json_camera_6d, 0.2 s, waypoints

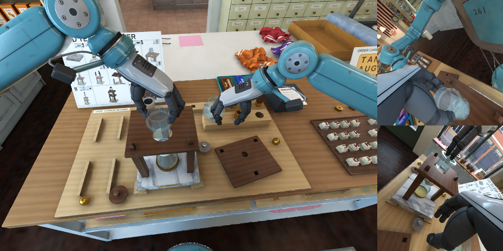R 119 -15 498, 0 63 78, -99 -12 10, 35, tips 15 22 124, 24 72 126, 7 72 126. L -69 -26 389, -2 61 79, -99 -13 8, 44, tips 15 -16 124, 24 -75 125, 7 -75 125. Base. Camera 1319, 0 -63 -78
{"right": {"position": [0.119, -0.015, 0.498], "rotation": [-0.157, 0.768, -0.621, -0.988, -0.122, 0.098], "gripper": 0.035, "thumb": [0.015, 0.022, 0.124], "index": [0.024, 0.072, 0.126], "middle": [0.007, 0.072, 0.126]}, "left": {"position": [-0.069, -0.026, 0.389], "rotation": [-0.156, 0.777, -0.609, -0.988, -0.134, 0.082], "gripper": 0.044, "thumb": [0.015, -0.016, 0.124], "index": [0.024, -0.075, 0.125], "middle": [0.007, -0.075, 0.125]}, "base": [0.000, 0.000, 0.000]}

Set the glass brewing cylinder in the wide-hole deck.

{"right": {"position": [0.119, -0.015, 0.498], "rotation": [-0.157, 0.768, -0.621, -0.988, -0.123, 0.098], "gripper": 0.035, "thumb": [0.015, 0.022, 0.124], "index": [0.024, 0.072, 0.126], "middle": [0.007, 0.072, 0.126]}, "left": {"position": [-0.069, -0.023, 0.392], "rotation": [-0.156, 0.777, -0.610, -0.988, -0.134, 0.081], "gripper": 0.029, "thumb": [0.016, -0.037, 0.121], "index": [0.023, -0.064, 0.123], "middle": [0.006, -0.064, 0.122]}, "base": [0.000, 0.000, 0.000]}
